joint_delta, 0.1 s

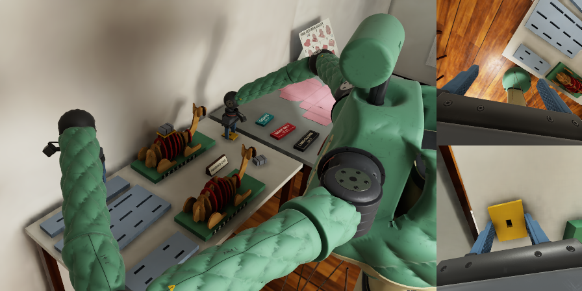R joints 53 72 -89 71 -90 54 12, 644 -787 15, 0 1 -100, 23 97 0, 55. L joints 90 58 -81 112 93 -98 54, 718 306 513, 0 0 -100, 0 -100 0, 110. Torso joints 878. Base. Camera 156 990 1296, 24 -77 -59, -94 -32 4

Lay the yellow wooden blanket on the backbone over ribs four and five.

R513523505543485516517490 L500501500501500500500500 B500500500
